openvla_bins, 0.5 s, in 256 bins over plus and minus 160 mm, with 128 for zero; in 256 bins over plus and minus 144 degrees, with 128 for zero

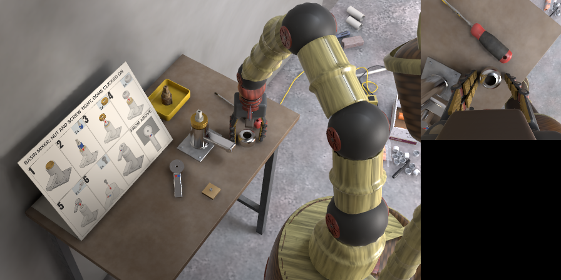R 114 -14 1819, 0 58 81, 100 2 -2, 71. Base. Camera 1493, 0 -58 -81

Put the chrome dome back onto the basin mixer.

128 128 128 128 128 128 85 128 128 128
